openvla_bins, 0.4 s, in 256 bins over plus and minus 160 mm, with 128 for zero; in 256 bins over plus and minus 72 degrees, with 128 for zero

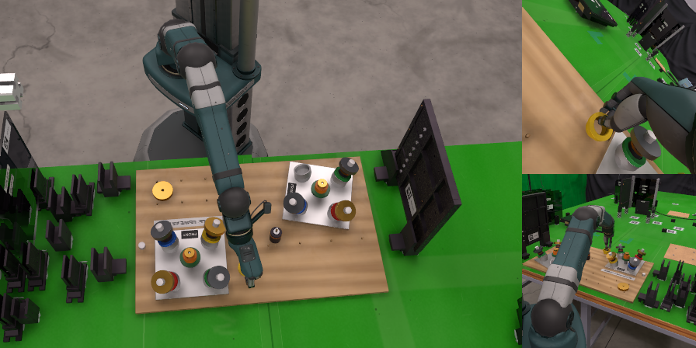R -27 257 1435, -5 48 88, 30 85 -44, 3, tips 15 36 125, 22 53 126, 4 54 125. Base. Camera 1448, 6 -48 -88

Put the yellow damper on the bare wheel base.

133 103 96 127 128 127 1 128 129 128 128 128 128 128 128 128 128 128 128
